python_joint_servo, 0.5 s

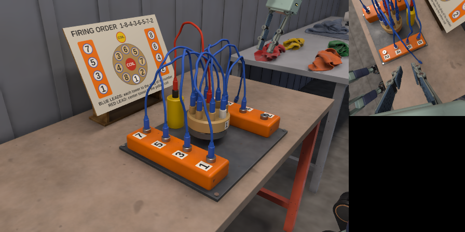R joints 18 18 8 101 20 58 -102, 524 -5 1069, 14 31 -94, 98 -17 9, 32. Torso joints 364. Base. Camera 93 1004 1311, 58 -68 -45, -76 -65 0
arm.servo_j([0.316, 0.310, 0.141, 1.770, 0.352, 1.008, -1.779])
arm.gripper.move(0.032)
torso.move(0.364)
base.move(0.000, 0.000, 0.000)

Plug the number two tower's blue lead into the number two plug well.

arm.servo_j([0.287, 0.546, 0.160, 1.599, 0.187, 0.965, -2.039])
